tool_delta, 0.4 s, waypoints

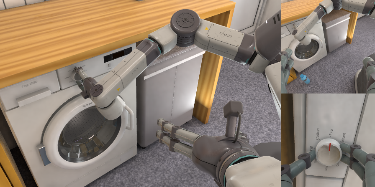R -248 565 836, -61 0 79, 13 99 11, 42, tips 0 -30 145, 12 29 146, -12 29 146. L 113 344 320, -8 49 87, 99 14 1, 126, tips 0 75 145, 12 -74 147, -12 -74 147. Camera 1342, 0 62 79, 100 0 0

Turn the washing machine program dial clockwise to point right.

R499501484500500502505t500497500i500504500m500503500 L500500500500500500500
